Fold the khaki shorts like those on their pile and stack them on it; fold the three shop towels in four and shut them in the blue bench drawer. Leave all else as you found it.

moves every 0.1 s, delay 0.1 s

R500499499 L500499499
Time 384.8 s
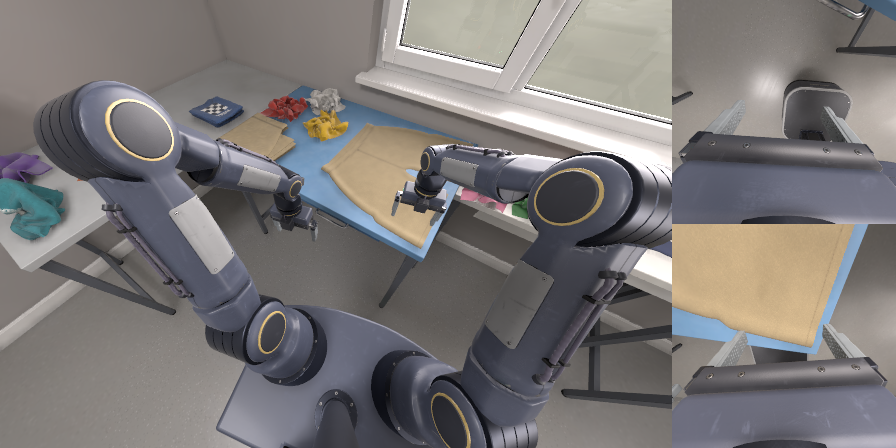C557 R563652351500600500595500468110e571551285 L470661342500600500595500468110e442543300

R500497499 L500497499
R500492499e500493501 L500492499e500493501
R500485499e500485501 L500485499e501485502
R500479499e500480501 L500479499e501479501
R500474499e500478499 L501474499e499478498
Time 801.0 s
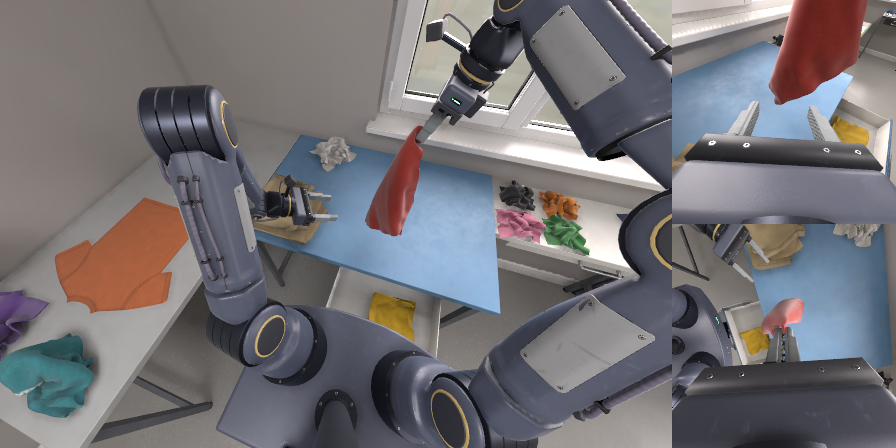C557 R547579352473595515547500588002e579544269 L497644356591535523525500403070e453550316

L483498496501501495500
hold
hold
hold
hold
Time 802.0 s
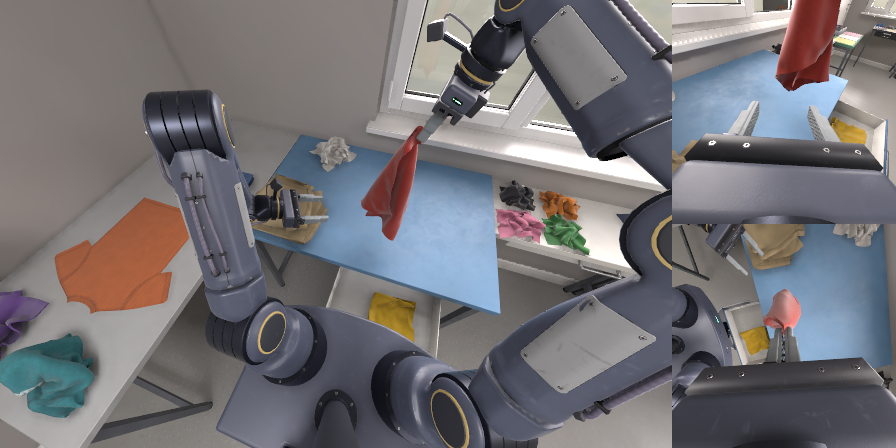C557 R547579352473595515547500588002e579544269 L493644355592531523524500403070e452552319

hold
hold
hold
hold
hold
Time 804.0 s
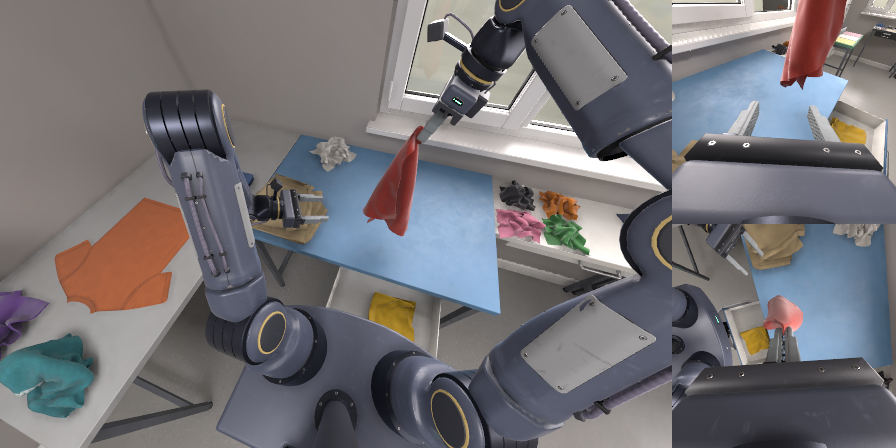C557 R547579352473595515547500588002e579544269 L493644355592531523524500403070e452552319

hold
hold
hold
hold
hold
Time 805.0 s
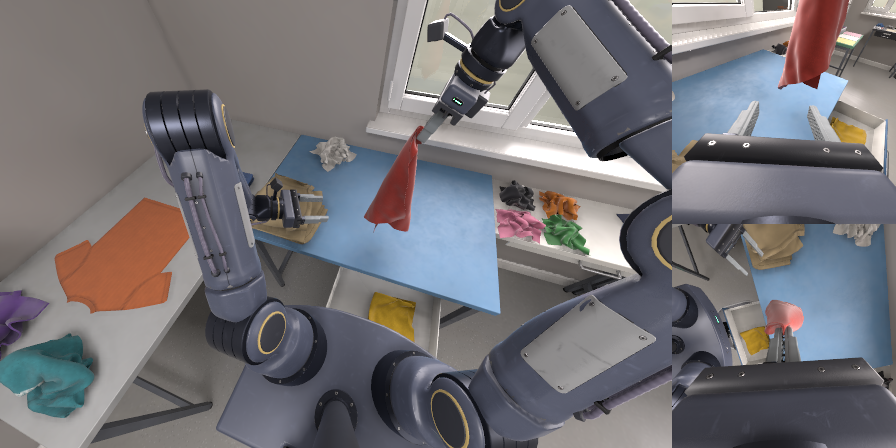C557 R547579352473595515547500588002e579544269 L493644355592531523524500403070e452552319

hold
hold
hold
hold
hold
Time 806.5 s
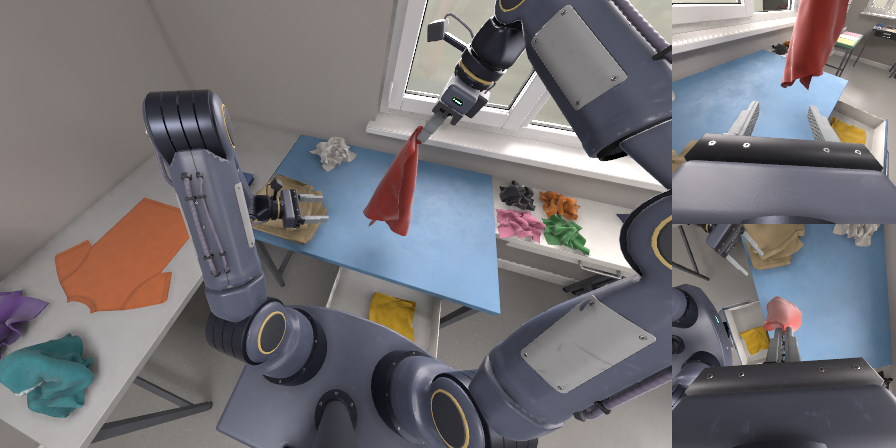C557 R547579352473595515547500588002e579544269 L493644355592531523524500403070e452552319

hold
hold
hold
hold
hold
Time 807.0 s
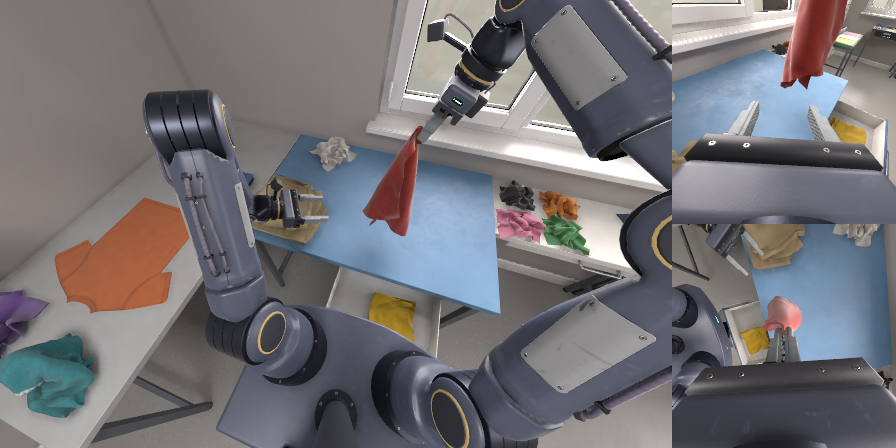C557 R547579352473595515547500588002e579544269 L493644355592531523524500403070e452552319

hold
hold
hold
hold
hold
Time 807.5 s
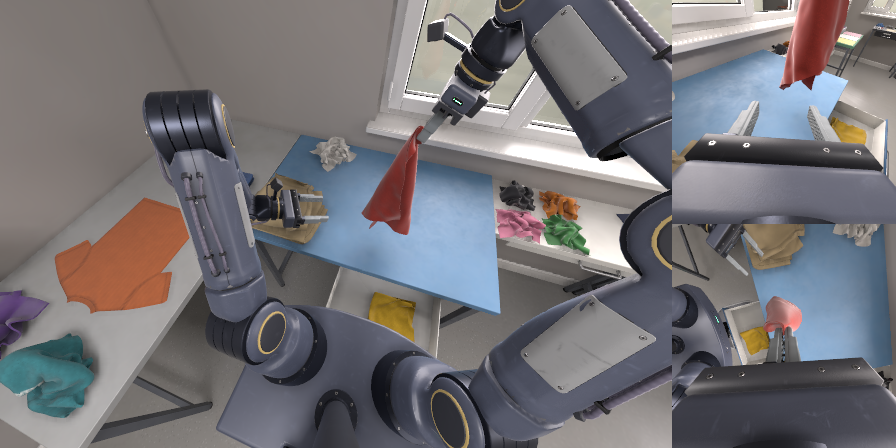C557 R547579352473595515547500588002e579544269 L493644355592531523524500403070e452552319

hold
hold
hold
hold
hold
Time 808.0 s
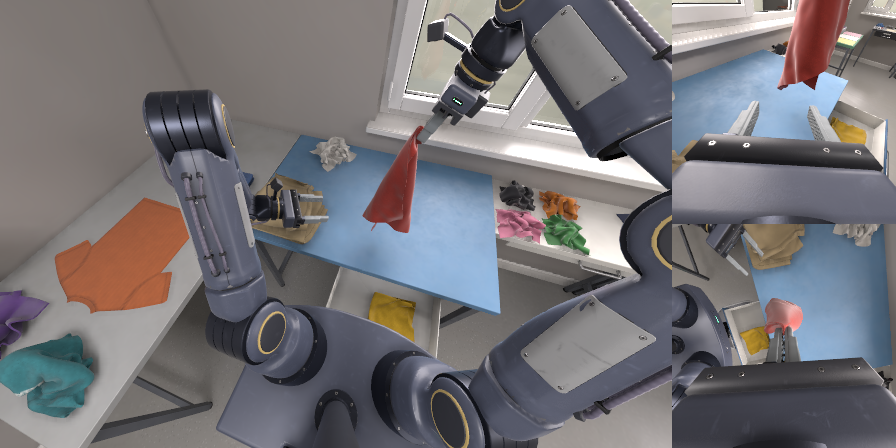C557 R547579352473595515547500588002e579544269 L493644355592531523524500403070e452552319

hold
hold
hold
hold
hold
R501500499500505501500 L501499498
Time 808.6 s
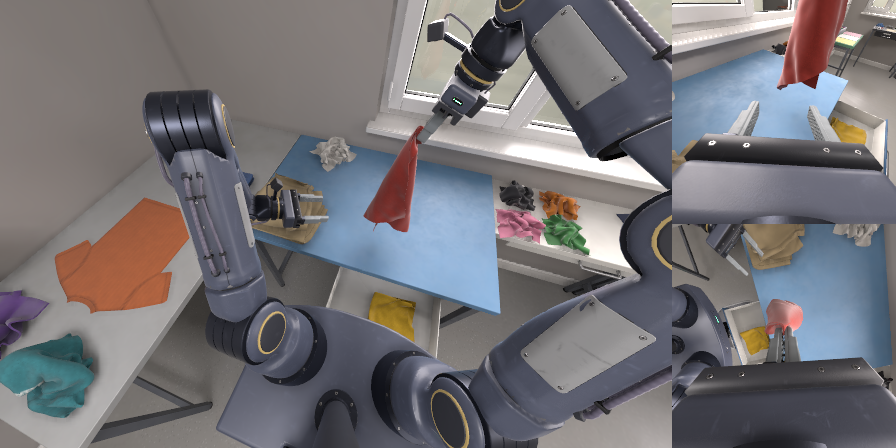C557 R547579352473595515547500588002e579544269 L493644355592531523524500403070e452552319

R502500499500510502500 L502498498500499500500
R502500499500511502500 L503498498500498500500
R502500500500511502500
R502500501500512502500 L502499499501499500500
R502500501501512502500 L502499499501498500500
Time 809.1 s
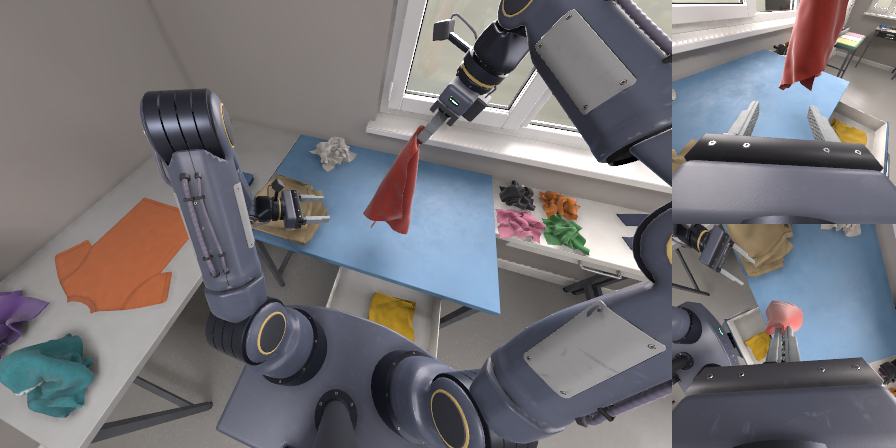C557 R548579352473594520564502577002e579543266 L494644355592531525526500403070e452551318

R502500500501512501500 L503498499
R502500500500512501500 L503498498500499500500
R502499500500512502500 L502499499500498500500
R502500500500511502500 L502499499500498500497
R502500500500511501500 L502499498
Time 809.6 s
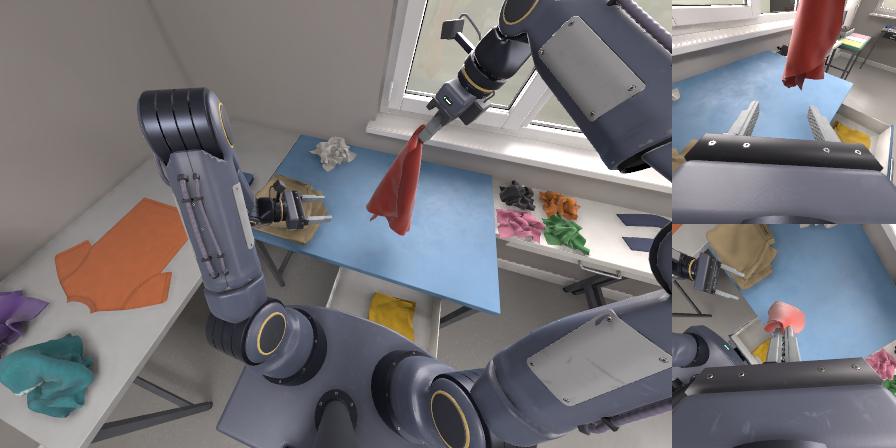C557 R549580353475593526579504561002e579542263 L495644355591531528529500404070e452551317

R502500500500511501500 L502499498500499500500
R502500500500511501500 L502499499
R502500500500512501500 L502498499500498500500
R502499500500512501500 L502499498
R502499500501511502500 L502499498500499500500
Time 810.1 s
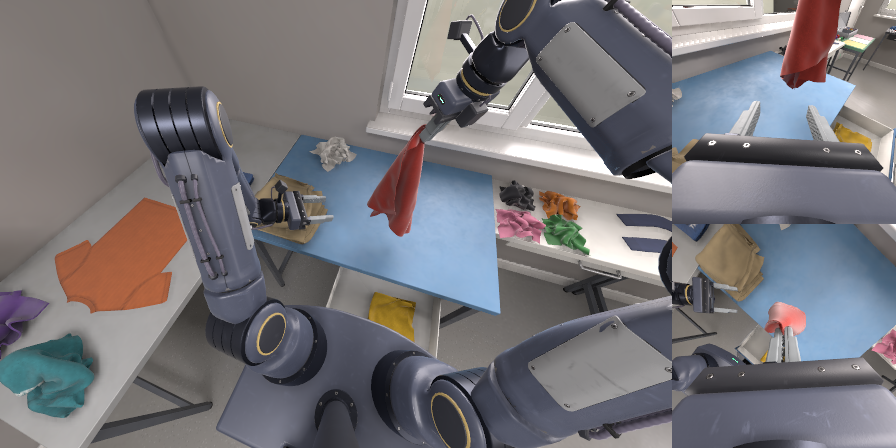C557 R550580354479593530589505545002e578541261 L496643355590531530531500405067e452550316

R502500501501512502500 L502499499500499500500
R502501500500512501500 L502499499
R502500500500511501500 L502499498500499500500
R502499500500511501500 L503499498500498500500
R502499500500511502500 L503498498
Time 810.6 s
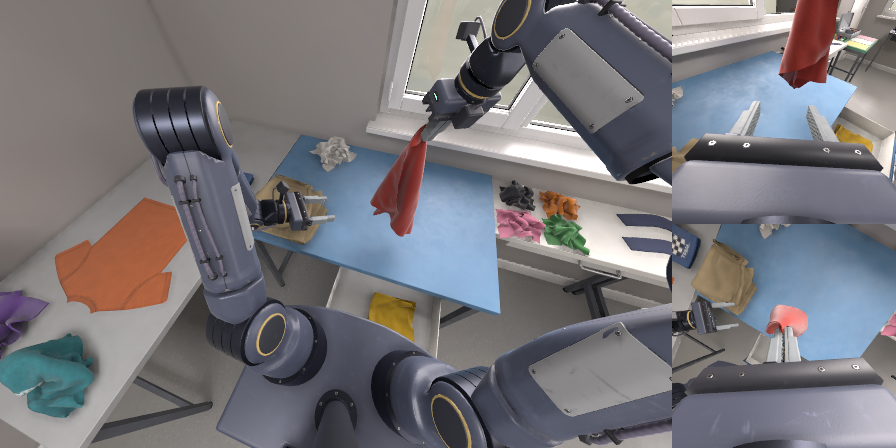C557 R551580355484592534596508525002e577540259 L497643354590531531533500406067e452550316

R502500500500511502500 L502498498500499500500
R502500500500512501500 L502499499500499500500
R502500500500512501500 L502499499501498500500
R502500501500511502500 L502499498
R503500500500512502500 L502498498500499500497
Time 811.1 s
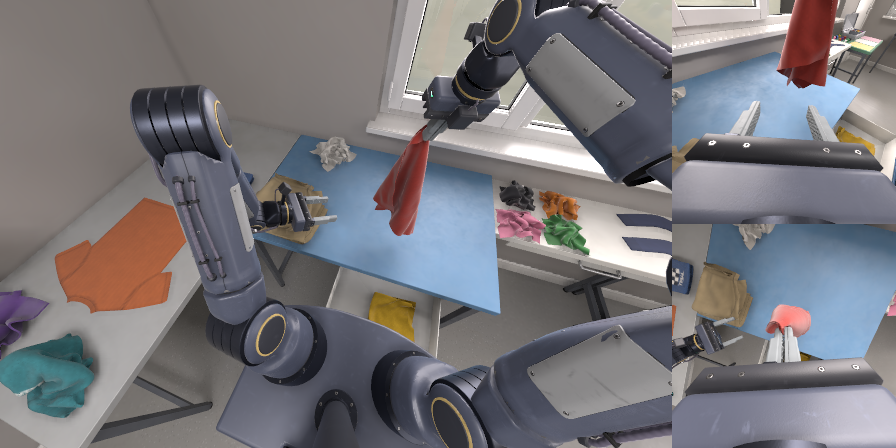C557 R552581356489592537599511502002e576539258 L499643354589531534536500407067e453549315

R502500500501512501500 L502499499500499500500
R502499500501511501500 L502499499500499500500
R502500500500511502500 L502499498500499500500
R502500500500512502500 L503498498500499500500
R501500500500511501500 L503499498500499500500
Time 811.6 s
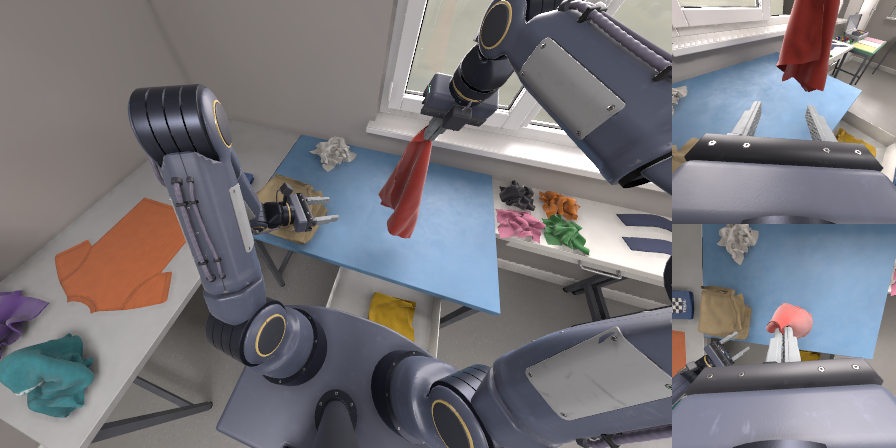C557 R553581357495592539597514481002e574539258 L500642354588531536538500407064e453548314

R502500500500511501500 L502499498500499500500
R502500501501511502500 L502499499500499500500
R502500501501512502500 L502499499500499500500
R502500500500512502500 L502499498500499500500
R502499500500511502500 L502499498500499500500
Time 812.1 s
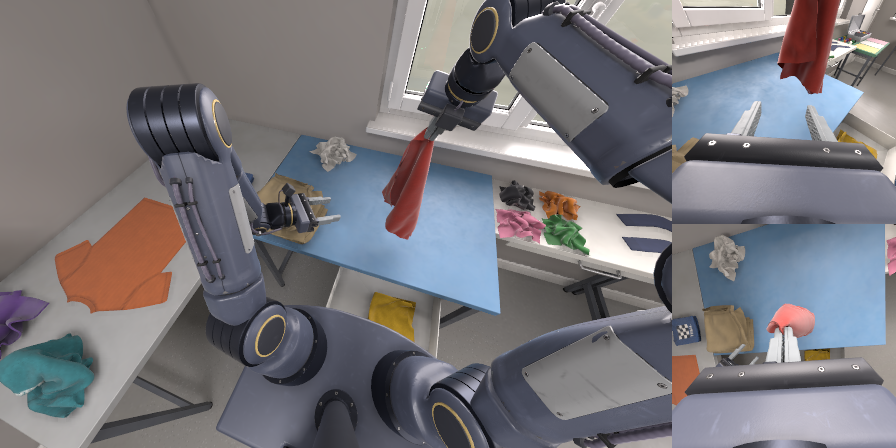C557 R554582358500592540590517461002e572538258 L501642354587531537539500408064e453548313

R502499500500511502500 L502499498500498500500
R502500500500511502500 L502499499
R502501500500512503500 L502499499
R502500500501511503500 L502499499500499500500
R502500500501511503500 L502498498
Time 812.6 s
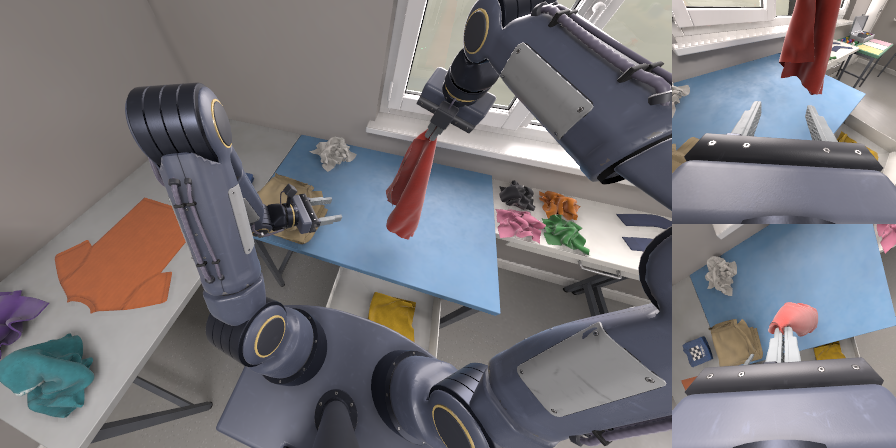C557 R555582358504592540580521444002e571538259 L502642353587531539541499409064e453548313

R502500500500511502500 L502498498501499500497
R502500500500511502500 L502499498501499500497
R502499501501512503500 L503499498500499500500
R502499501501512503500
R502500500501511503500 L502498498500499500500
